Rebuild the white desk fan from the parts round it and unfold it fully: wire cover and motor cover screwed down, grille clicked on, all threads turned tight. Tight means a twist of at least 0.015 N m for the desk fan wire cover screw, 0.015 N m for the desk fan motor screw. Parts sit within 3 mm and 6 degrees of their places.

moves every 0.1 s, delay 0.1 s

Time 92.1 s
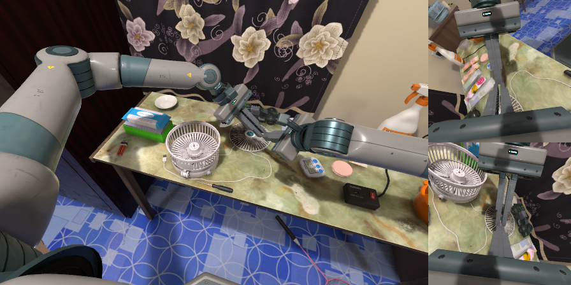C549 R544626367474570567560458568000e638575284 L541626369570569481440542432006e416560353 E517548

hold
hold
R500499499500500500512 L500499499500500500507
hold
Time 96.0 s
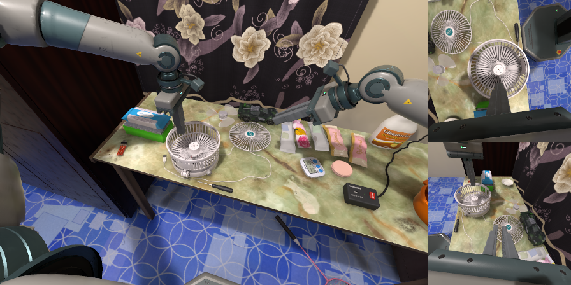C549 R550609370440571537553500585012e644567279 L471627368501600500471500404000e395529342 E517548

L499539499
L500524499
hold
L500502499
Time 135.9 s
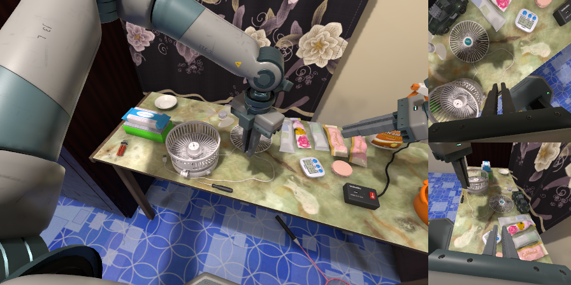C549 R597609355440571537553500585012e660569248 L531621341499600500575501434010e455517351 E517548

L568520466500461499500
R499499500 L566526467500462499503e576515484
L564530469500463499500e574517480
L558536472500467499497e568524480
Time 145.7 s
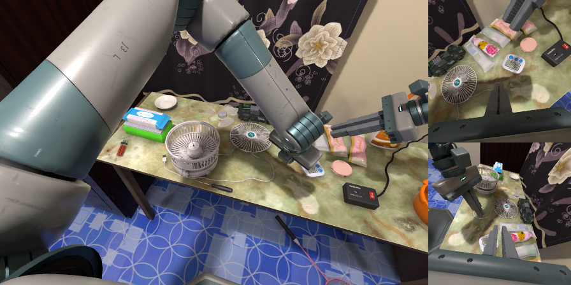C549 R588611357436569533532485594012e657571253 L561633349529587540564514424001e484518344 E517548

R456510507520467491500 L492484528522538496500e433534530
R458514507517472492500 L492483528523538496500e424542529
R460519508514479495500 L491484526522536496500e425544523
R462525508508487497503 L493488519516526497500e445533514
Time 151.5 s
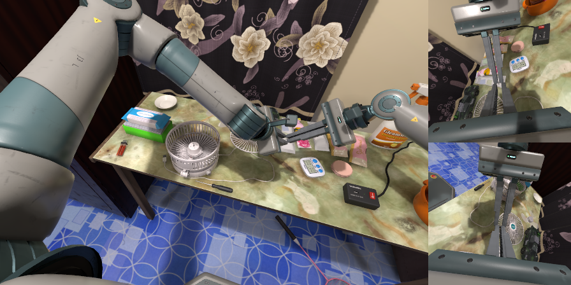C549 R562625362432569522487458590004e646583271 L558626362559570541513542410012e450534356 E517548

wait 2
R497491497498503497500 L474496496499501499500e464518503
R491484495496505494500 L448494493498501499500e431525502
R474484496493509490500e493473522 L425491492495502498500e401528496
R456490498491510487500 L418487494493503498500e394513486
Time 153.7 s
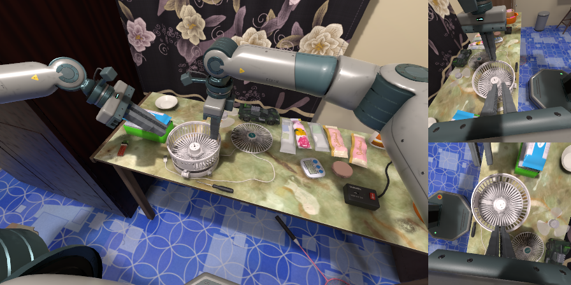C549 R497622362498600501527500596004e572554322 L457610357571570500498502400012e349552297 E517548

R495544498
R500541499
R500528499
hold
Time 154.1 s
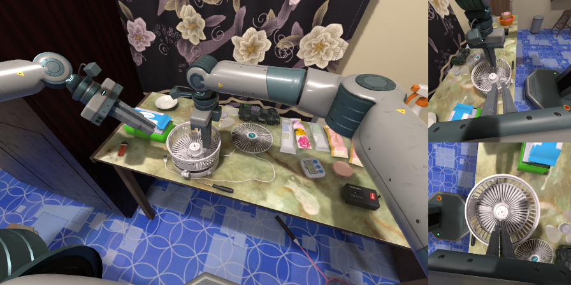C549 R494634361500600499529501596004e569560322 L454609357571570498497500400012e348552296 E517548

hold
hold
hold
R501499499500501500500
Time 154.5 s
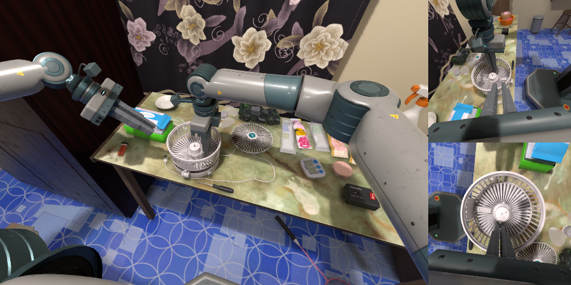C549 R494638362500600500528500596004e569562322 L453609357571570498497500400012e348552296 E517548

hold
hold
hold
hold
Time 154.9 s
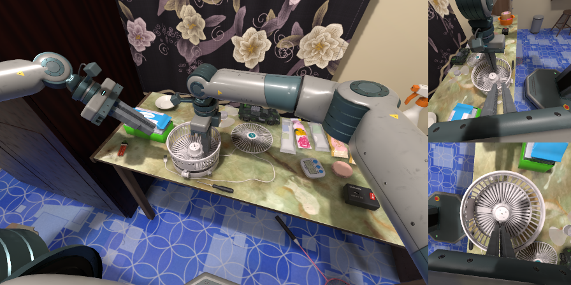C549 R494638362500600499529501596004e569562322 L453609357571570498497500400012e348552296 E517548

hold
hold
hold
R502499498 L502499498
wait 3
R501498499
hold
L501498499
R499499499
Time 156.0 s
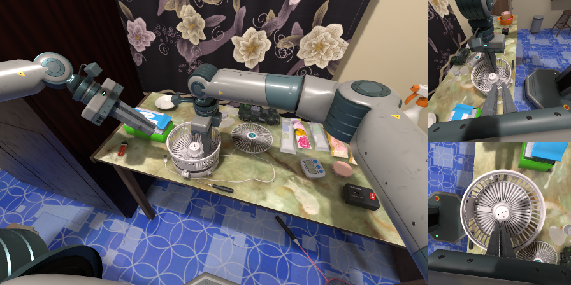C549 R494638361500600499529501596004e569562322 L454609357571570498497500400012e348552296 E517548

R495500501
R492501501501500500500 L501499499
R493503501
R496505500
R499505499
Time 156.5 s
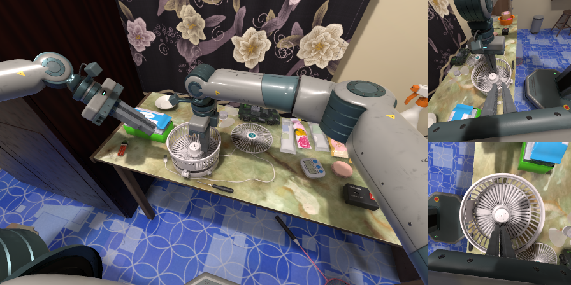C549 R492638362500600500529500596004e567562322 L454609357571570498497500400012e348552296 E517548

hold
R501502499
hold
hold
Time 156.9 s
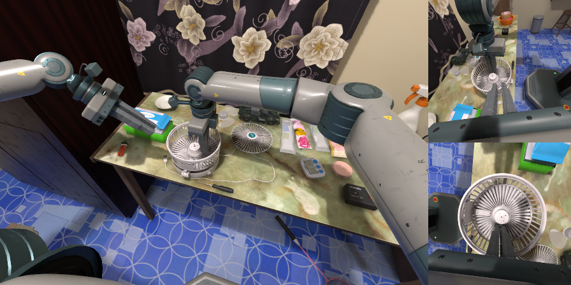C549 R492640362500600500529500596004e566563322 L454609357571570498497500400012e348552296 E517548

hold
R501500498
R500501498
R500503498
R500503498
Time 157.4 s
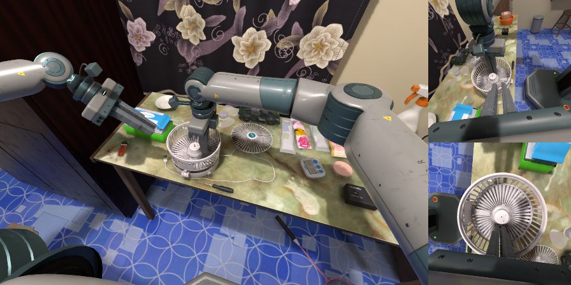C549 R492641362500600500529500596004e566564322 L454609357571570498497500400012e348552296 E517548

R501503499
R501502499
hold
R501501499
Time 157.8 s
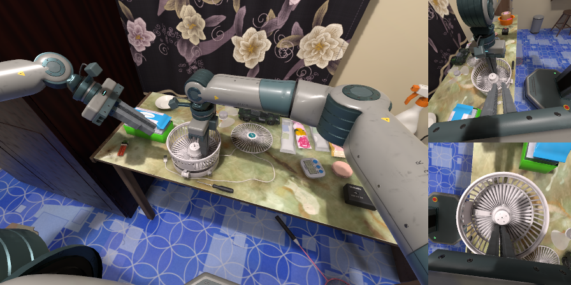C549 R492642362500600500529500596004e566565322 L454609357571570498497500400012e348552296 E517548

hold
hold
hold
R500499499
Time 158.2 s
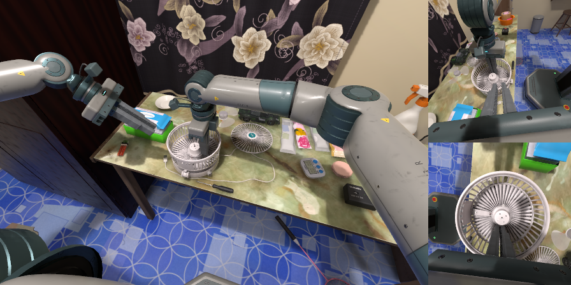C549 R492642362500600500529500596004e566565322 L454609357571570498497500400012e348552296 E517548

hold
R500500499
hold
R500501499
hold
R500499499
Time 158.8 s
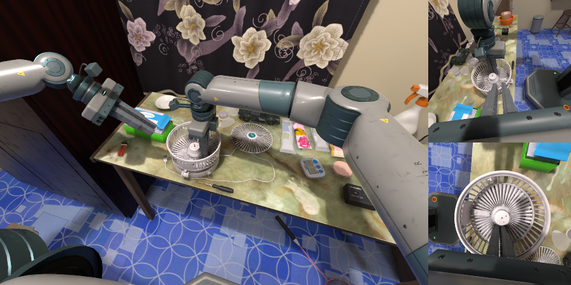C549 R492643362500600500529500596004e566565322 L454609357571570498497500400012e348552296 E517548

hold
hold
R500499499500500501510
R500499499500500501506
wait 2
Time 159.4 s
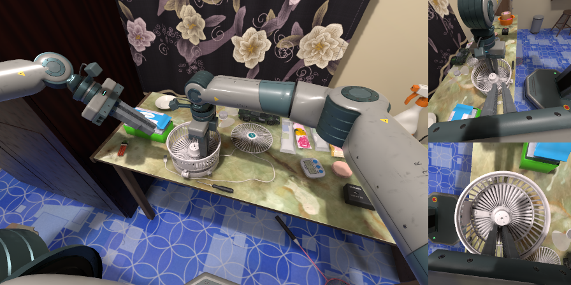C549 R492643362500600500529500596010e566565322 L454609357571570498497500400012e348552296 E517548

hold
hold
R501476499500500500515
R501452498
R502432496501500501500
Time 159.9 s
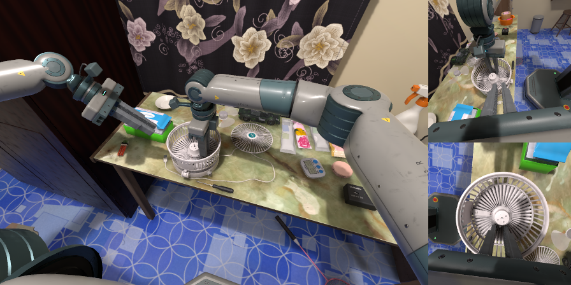C549 R492640362500600500529500596025e567564321 L454609357571570498497500400012e348552296 E517548

R503428491501500503500
R506430483502500506500
R510436474503500510500
R515457461504500515500
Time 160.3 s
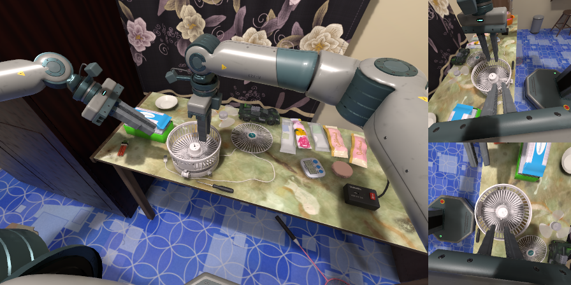C549 R493614358494600503529499596025e575549321 L454609357571570498497500400012e349552296 E517548

R519481450505500519500
R520510446505500520500
R518531449505500519500
R514549457504500516500
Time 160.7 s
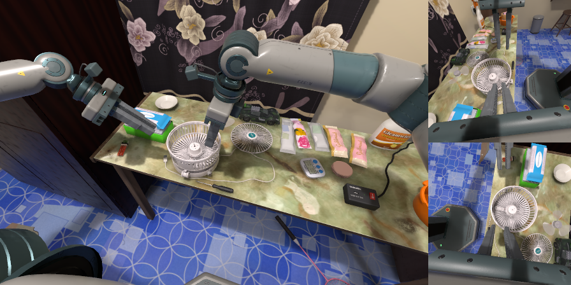C549 R498611345476597509530499596025e593552317 L454609357571570498497500400012e348552296 E517548

R511559466503500513500
R508561474501500510500
R506559481501500507500
R504555488
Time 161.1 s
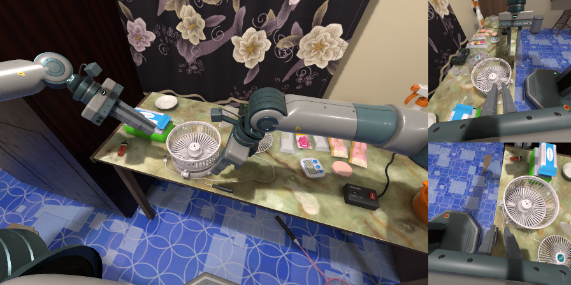C549 R502630334462592512530500595025e609570309 L454609357571570498497500400012e348552296 E517548

R502548493
R501533497
hold
R501505499
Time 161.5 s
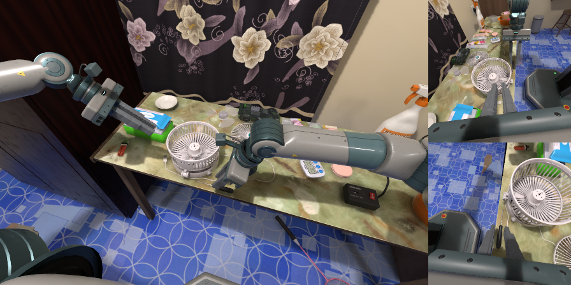C549 R502645332460591512530500595025e612584304 L454609357571570498497500400012e348552296 E517548

hold
hold
R496509503500500501500
R491518507
R491522506
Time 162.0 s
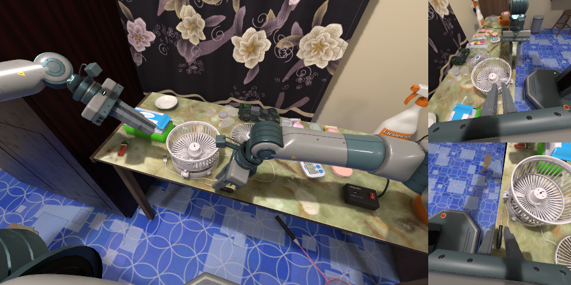C549 R502647333460591512530500595025e611586304 L454609357571570498497500400012e348552296 E517548

R494518504
R499513501
R500508499
R501505499
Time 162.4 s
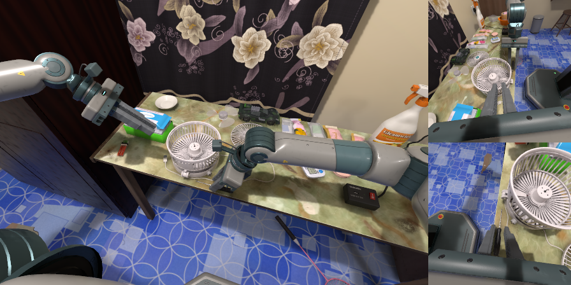C549 R500652334460591512530501596025e609589304 L454609357571570498497500400012e348552296 E517548

hold
hold
R500499499
hold
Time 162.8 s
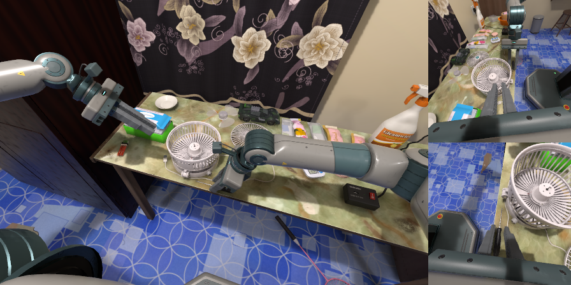C549 R500654334459591512530501595025e609590303 L454609357571570498497500400012e348552296 E517548

hold
R500499499500499500492
hold
R501499499500500500493
hold
R501499499501500500495
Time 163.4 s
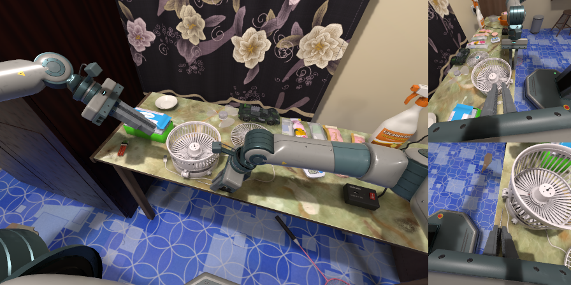C549 R500654334460591512529501596012e609590303 L454609357571570498497500400012e348552296 E517548

hold
R500499499500500500496
hold
hold
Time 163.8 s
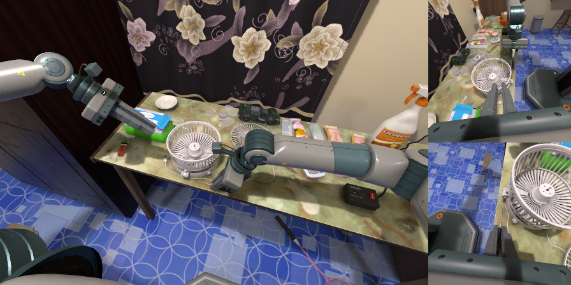C549 R500654334460591512529500596011e609590303 L454609357571570498497500400012e348552296 E517548

hold
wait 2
R501475499502498500500 L500499499500500500516
R502454501505494499500
R505447504511486496500e505458512
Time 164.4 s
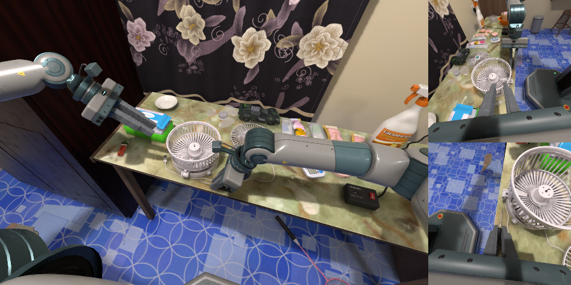C549 R500648334459590513528499596011e610586304 L454609357571570498497500400028e348552296 E517548

R508458507517477493500
R509471509521470491500
R510477510523467490500
R510479510524466489500
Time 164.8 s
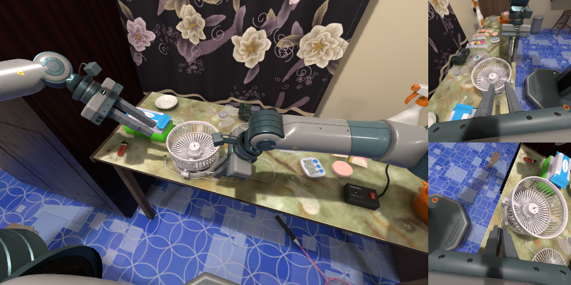C549 R502637337462590520503480598011e611576307 L454609357571570498497500400028e348552296 E517548

R511480510524466488500 L501498498
R510479510524466487500
R511480510523467486500e503464502
R510479510523467485500 L501499499
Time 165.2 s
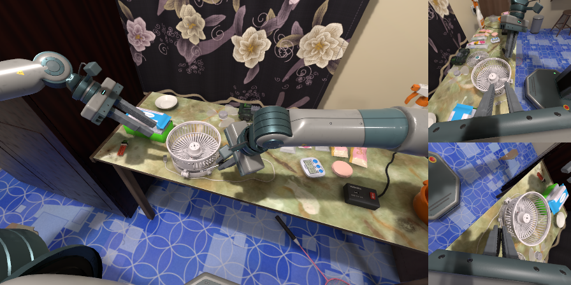C549 R505630341465589530462457582011e613566308 L454609357571570498497500400028e348552296 E517548

R510479510523467484500
R510479511522467483500
R510479510522468482500 L504497499501502501500
R510479510522468481500 L519487498509511502500
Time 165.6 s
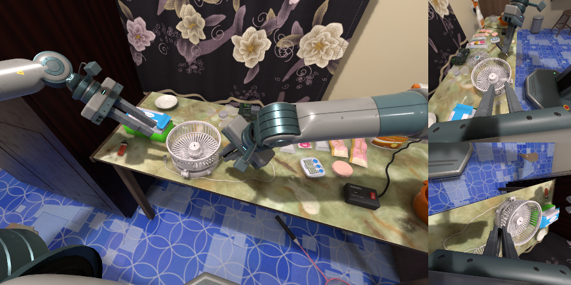C549 R508624345467586540428450548011e614554308 L454609357571570498497500400028e348552296 E517548

R510479510522468481500 L537475497518522504500e520479534
R510479510521468480500 L551466497524530506500
R511479510521469480500e500463495 L557462497527533507500
R510479510521469479500e497462495 L558462497528534507500
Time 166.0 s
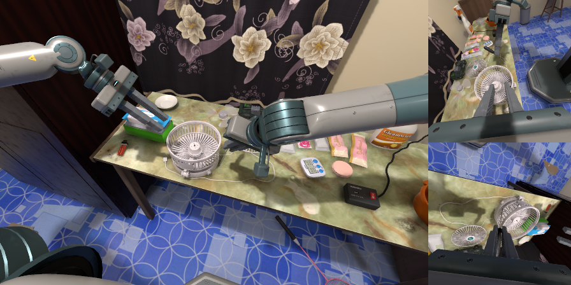C549 R512617348469581549408461506011e614543307 L465601357567574495473518405028e353547305 E517548

R510479509521470478500e498463494 L557461497528535506500
R509478509521470477500e497463493 L557461497528535506500
R509478509521471477500e497463492 L558461498528535506500
R510478509521471476500 L558461498528535506500
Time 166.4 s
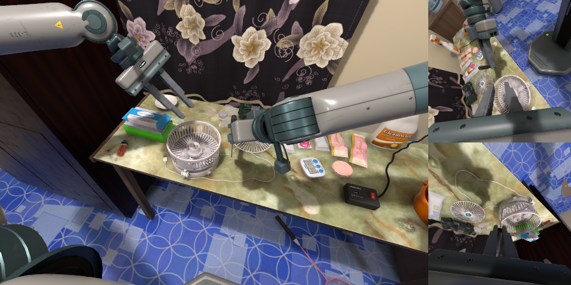C549 R515610352470575559408492463011e613527304 L486587356557582495434543438028e370531324 E517548

R510478510520471475500 L558464499527533506500
R510478510520472474500 L552482499521526504500e551473530
R509479509519474476500 L545501499515518503500
R506485506514481483500 L529510498508510501500
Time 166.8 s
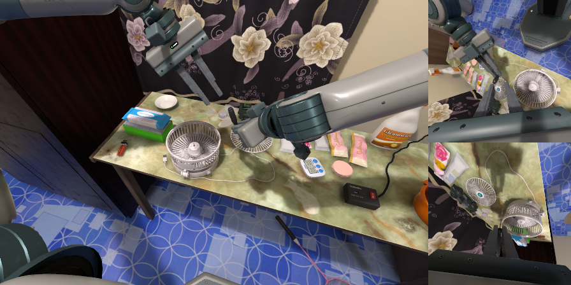C549 R518603356470569566427528438011e611515301 L503580356551586499417549475028e387521335 E517548

L515508498
hold
R500498499501499499500
R501499498
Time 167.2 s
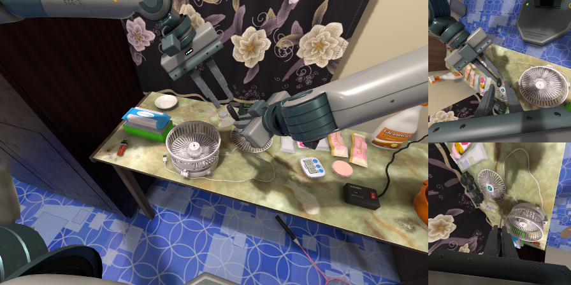C549 R518601357470567567436538433011e611512300 L507582356551586500416550480028e390521337 E517548

hold
hold
hold
hold
R500499499 L505506499
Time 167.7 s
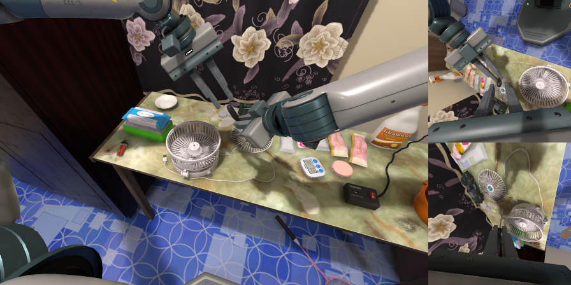C549 R518601357470567568436538433011e611512300 L507582356551586500416550480028e390521337 E517548

L510513499
L515521499
L517525499
L516523499500499500500
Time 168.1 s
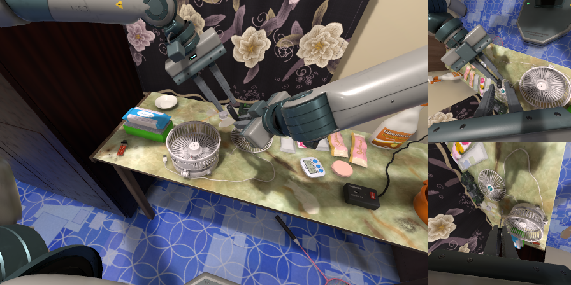C549 R518601357470567568436538433011e611512300 L510586356551586500416550480028e392522338 E517548

L513519499
L509512499
L506509498500500500500
Le505500503
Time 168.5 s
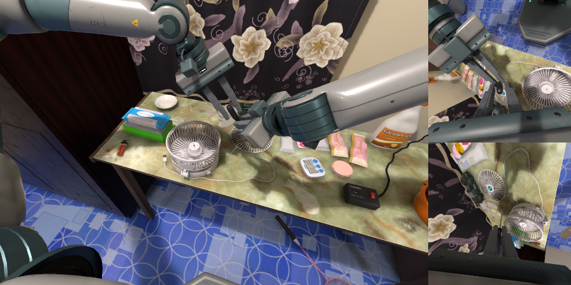C549 R518601357470567568436538433011e611512300 L514593356551586500416550479028e397525342 E517548

hold
hold
hold
hold
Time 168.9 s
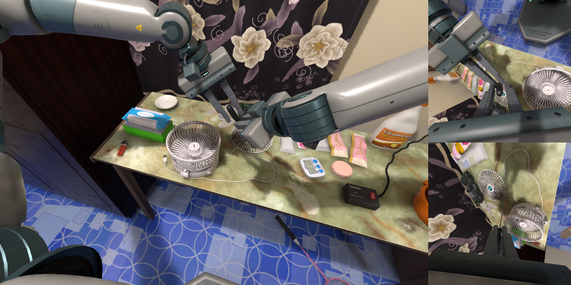C549 R518601357470567568436538433011e611513300 L515595356551586500416550479028e397524342 E517548

L501499499500500500472
hold
hold
hold
